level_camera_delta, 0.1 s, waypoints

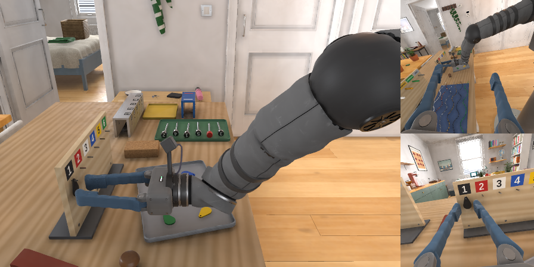R -212 340 475, -100 0 0, 0 0 100, 33. L 139 124 17, -10 21 97, 94 35 2, 124. Camera 1239, 0 42 91, 100 0 0

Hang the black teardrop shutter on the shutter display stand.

R558493500499499499500
